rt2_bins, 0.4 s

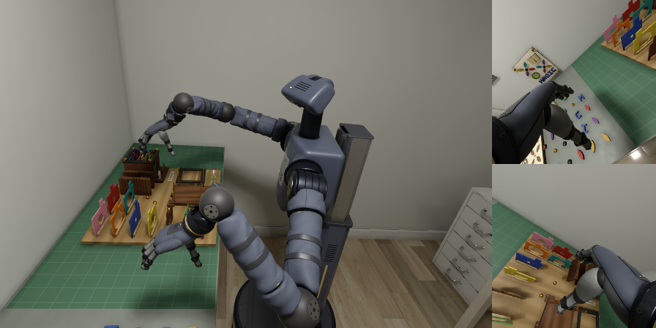R 609 7 315, 0 0 -100, 100 0 0, 96, tips 15 -12 123, 21 106 124, 4 106 125, -13 107 122, -28 104 102. L 409 453 246, 0 0 -100, -100 0 0, 96, tips 15 12 123, 21 -106 124, 4 -106 125, -13 -107 122, -28 -104 102. Base. Camera 237 930 784, 3 -89 -46, -99 -7 7

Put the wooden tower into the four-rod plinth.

0 128 128 128 128 128 128 0 128 128 128 128 128 128 128 128 128 128 128 128 128 128 128 127 129 128 128 128 128 0 128 128 128 128 128 128 128 128 128 128 128 128 128 128 128 126 128 105
